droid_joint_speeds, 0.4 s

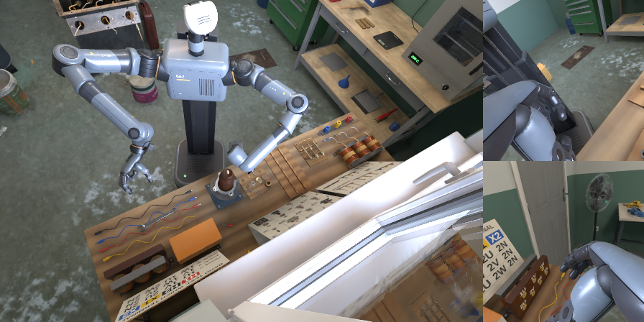R joints 112 82 -113 123 -132 63 -28, 578 -213 324, 55 34 -76, 52 -86 -1, 72, tips 17 2 124, 28 91 125, 6 91 124, -13 40 66. L joints 74 71 -95 106 -69 91 54, 345 224 182, -1 18 -98, 99 11 1, 12, tips 18 -26 107, 26 -66 109, 6 -44 75, -13 -40 67. Torso joints 745. Base. Camera 987 66 1344, -46 13 -88, 4 99 12

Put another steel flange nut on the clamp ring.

[0.00, 0.00, 0.00, 0.00, 0.00, 0.00, 0.00, 0.25, 0.000, 0.000, 0.000, 0.000, 0.000, 0.000, 0.000, 0.000, 0.000, 0.000, 0.000, 0.000, -0.20, 0.27, 0.01, -0.10, 0.20, -0.26, 0.15, 0.87, 0.000, 0.000, 0.000, 0.000, 0.000, 0.000, 0.000, 0.000, 0.000, 0.000, 0.000, 0.000, 0.000, 0.000, 0.000, 0.000]
